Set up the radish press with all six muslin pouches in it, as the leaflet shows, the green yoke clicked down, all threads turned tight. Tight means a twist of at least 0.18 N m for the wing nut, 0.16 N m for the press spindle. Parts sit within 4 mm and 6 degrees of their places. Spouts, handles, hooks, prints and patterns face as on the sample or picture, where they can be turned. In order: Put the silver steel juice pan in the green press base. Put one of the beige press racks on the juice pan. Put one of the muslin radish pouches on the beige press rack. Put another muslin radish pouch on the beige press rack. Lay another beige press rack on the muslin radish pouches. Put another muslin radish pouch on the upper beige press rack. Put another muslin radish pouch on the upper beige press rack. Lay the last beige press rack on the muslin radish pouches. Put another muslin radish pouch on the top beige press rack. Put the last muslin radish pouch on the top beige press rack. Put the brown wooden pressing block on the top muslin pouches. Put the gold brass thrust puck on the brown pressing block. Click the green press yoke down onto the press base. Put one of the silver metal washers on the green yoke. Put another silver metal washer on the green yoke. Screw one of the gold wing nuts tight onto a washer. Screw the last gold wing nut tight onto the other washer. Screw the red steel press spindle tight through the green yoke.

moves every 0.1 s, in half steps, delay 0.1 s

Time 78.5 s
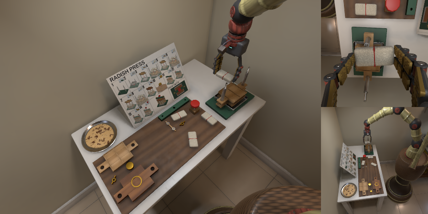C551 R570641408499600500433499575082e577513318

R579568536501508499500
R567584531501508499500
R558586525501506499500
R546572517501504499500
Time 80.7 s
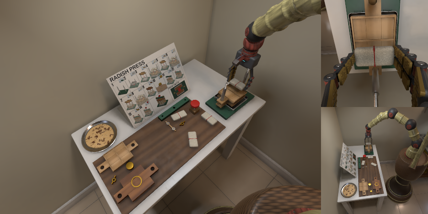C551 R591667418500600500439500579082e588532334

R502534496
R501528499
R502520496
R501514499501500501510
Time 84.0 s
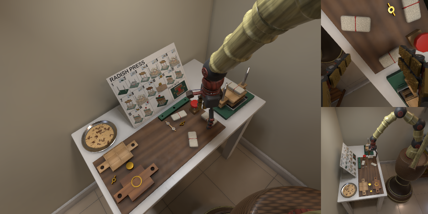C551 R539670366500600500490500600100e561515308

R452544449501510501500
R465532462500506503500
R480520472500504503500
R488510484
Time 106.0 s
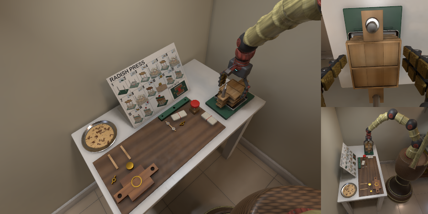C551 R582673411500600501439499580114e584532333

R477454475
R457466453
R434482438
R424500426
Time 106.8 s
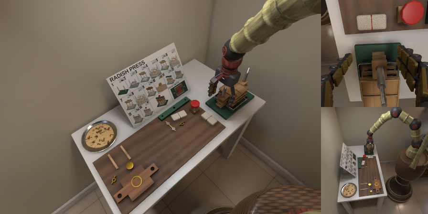C551 R561668392500600501439499579093e573521321

R462548459
R481546479
R498538491
R501522499
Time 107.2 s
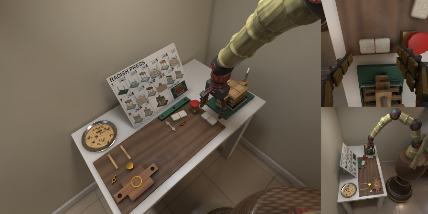C551 R552678383500600501439500579093e567524321

R501508499
hold
hold
hold
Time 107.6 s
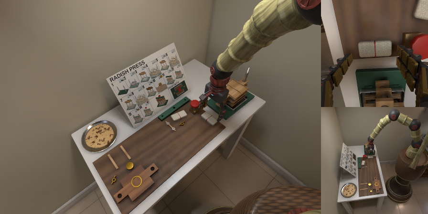C551 R552681383500600500439499579094e567526322

R503510497500498500500
R503526497
R502534496
R502528496
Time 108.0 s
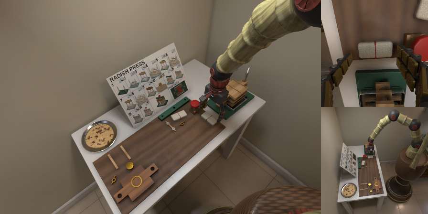C551 R552684382500600500439500579093e566528324

R502520496
R502514496
R501512499
R501510499
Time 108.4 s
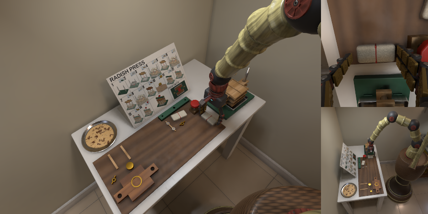C551 R552689382500600500439500579094e566531326

R501510499
R501508499
R501504499
hold
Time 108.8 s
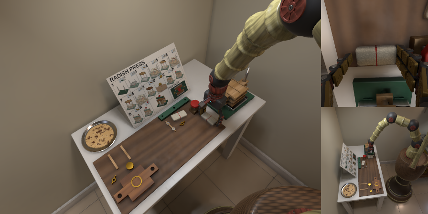C551 R552692382500600500439500579094e565533327

hold
R503496497500500500487
hold
R501498499
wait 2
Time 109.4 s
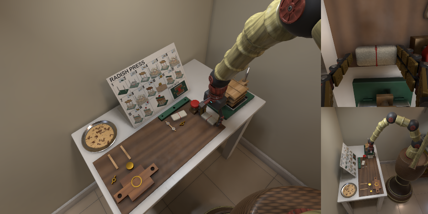C551 R552692382500600500439500579093e565534327

hold
hold
hold
hold
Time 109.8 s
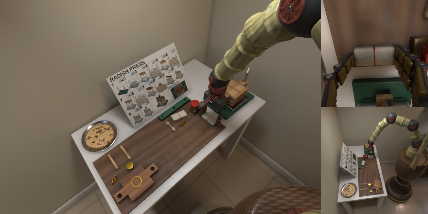C551 R552692382500600500439500579082e565534327

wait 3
R503482497
R503464497
R507434505
R512412510
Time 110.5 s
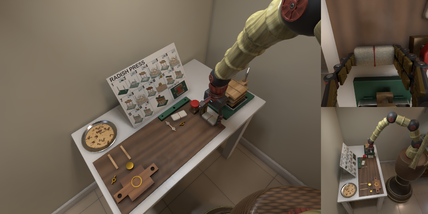C551 R552690382500600500439500579082e566532326

R522396518
R527392521
R530388524
R529388522
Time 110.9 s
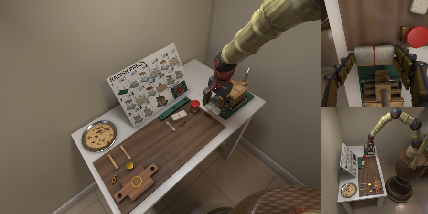C551 R555671385500600501439499579082e570520319

R530388524
R532392525
R540408534
R551430543
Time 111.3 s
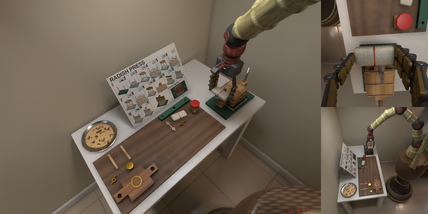C551 R561649390500600501439499579082e575511311

R566468556
R577498565500502500500
R579528568
R575544567
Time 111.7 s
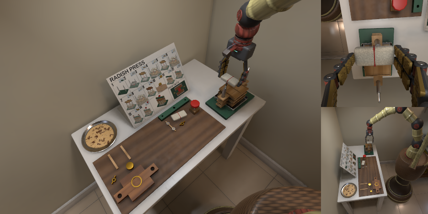C551 R573641402500600500439500579082e580512315

R567556555
R558558548
R544552536
R532542525
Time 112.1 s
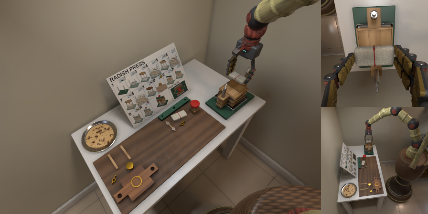C551 R587652414499600499439500580082e586522327

R519528512
R510516505
R501506499
hold
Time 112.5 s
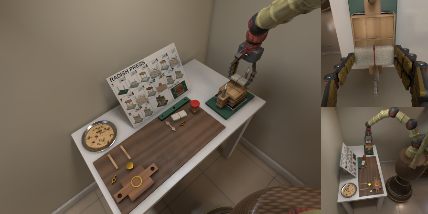C551 R592659418499600500439500580082e589528332

hold
Re499506517
R501498499
hold
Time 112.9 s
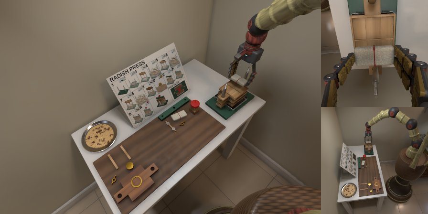C551 R591660418500600500439500580082e588528332

hold
hold
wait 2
R500512497
R500528497
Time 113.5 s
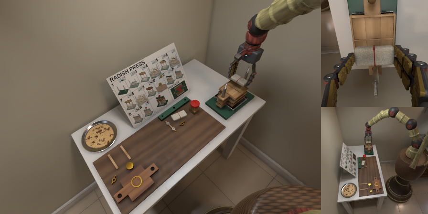C551 R591660418500600500439500580082e588528332

R500536497
R501530499
R500522497
R502516496500500500510
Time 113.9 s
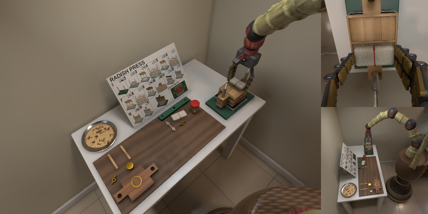C551 R591666418500600500439500580082e588532334

hold
hold
hold
hold
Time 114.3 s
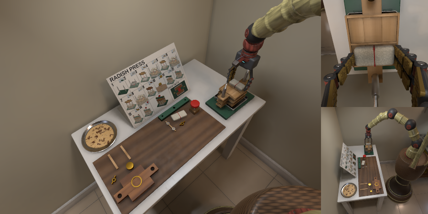C551 R591668418500600500439500580083e588533335

hold
R500496497
hold
hold
